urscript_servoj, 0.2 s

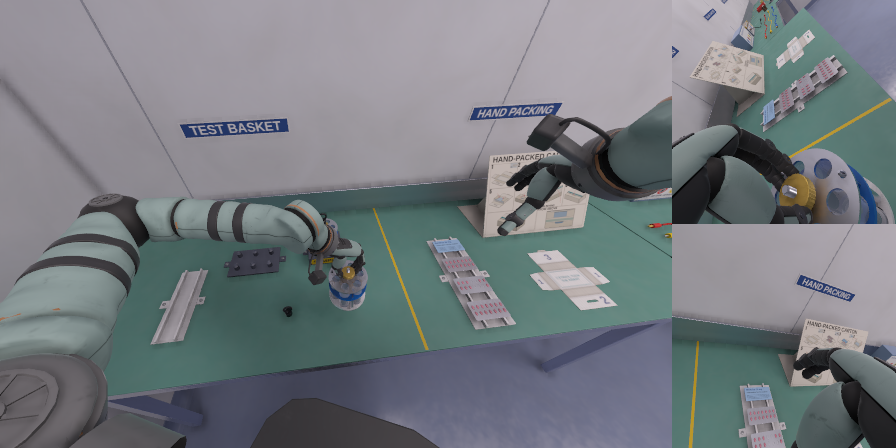R joints 124 80 -91 131 -122 85 -98, 424 -155 425, 11 30 -95, 94 -35 0, 81, tips 12 -24 95, 18 103 95, 3 105 95. L joints 69 59 -69 125 76 -65 56, 413 78 199, 0 0 -100, -66 75 0, 22, tips 12 -21 104, 20 -56 106, 4 -56 106. Torso joints 305. Base. Camera 110 21 640, 70 19 -69, 25 -97 -2
servoj([2.1599, 1.4024, -1.5869, 2.2889, -2.1282, 1.4880, -1.7055]) # right
rq_move(0) # right
set_thumb([0.012, -0.024, 0.095]) # right
set_index([0.018, 0.103, 0.095]) # right
set_middle([0.003, 0.105, 0.095]) # right
servoj([1.1964, 1.0342, -1.1993, 2.1825, 1.3314, -1.1416, 0.9732]) # left
rq_move(185) # left
set_thumb([0.012, -0.021, 0.104]) # left
set_index([0.020, -0.056, 0.106]) # left
set_middle([0.004, -0.056, 0.106]) # left
set_torso([0.305])
set_base([0.000, 0.000, 0.0000])

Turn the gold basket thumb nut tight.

servoj([1.9773, 1.4118, -1.5661, 2.3680, -2.2430, 1.2437, -1.5379]) # right
set_thumb([0.012, -0.027, 0.093]) # right
set_index([0.018, 0.105, 0.094]) # right
servoj([1.1090, 0.9952, -1.2245, 2.1427, 1.2157, -1.0975, 0.9509]) # left
rq_move(232) # left
set_thumb([0.015, -0.049, 0.093]) # left
set_index([0.017, -0.039, 0.099]) # left
set_middle([0.004, -0.044, 0.101]) # left
set_base([0.000, 0.000, -0.0001])
